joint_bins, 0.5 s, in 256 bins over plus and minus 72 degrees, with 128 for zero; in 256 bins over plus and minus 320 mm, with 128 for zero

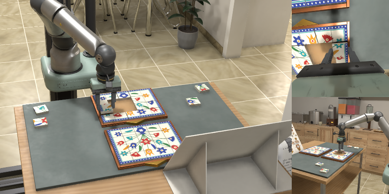R joints 31 41 59 93 -37 68 36, 576 76 54, 0 0 -100, 0 -100 0, 48. Torso joints 361. Base. Camera 2056 -270 1069, -80 27 -54, 30 95 5

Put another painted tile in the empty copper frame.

128 129 126 130 127 125 129 88 128 128 128 128
